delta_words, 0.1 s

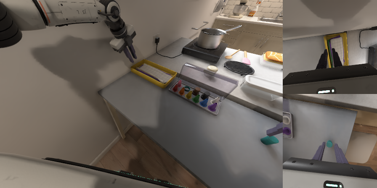R 515 365 115, 1 100 0, 76 0 -65, 40. L -50 284 548, 26 90 35, 59 -43 68, 20. Base. Head 10 48. Camera 425, 0 74 67, 100 0 0

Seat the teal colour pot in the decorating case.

R down 8 L right 0 B500500500
